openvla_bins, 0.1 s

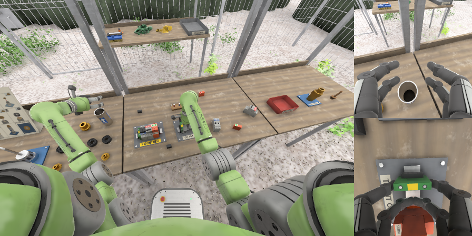R 51 55 792, -3 57 82, -24 -80 55, 57, tips 18 -37 144, 18 36 144, -18 5 138, -18 -4 138. L -466 -102 685, 6 -33 94, 100 8 -4, 54, tips 18 35 147, 18 -35 146, -18 -35 146, -18 35 147. Base. Head 0 54. Camera 713, 0 -58 -81

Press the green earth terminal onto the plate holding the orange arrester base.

128 128 128 128 128 128 106 128 120 129 128 139 130 128 134 130 128 122 130 128 128 128 128 128 128 109 128 128 128 128 128 128 128 128 128 128 128 128 128 128 128 128 128
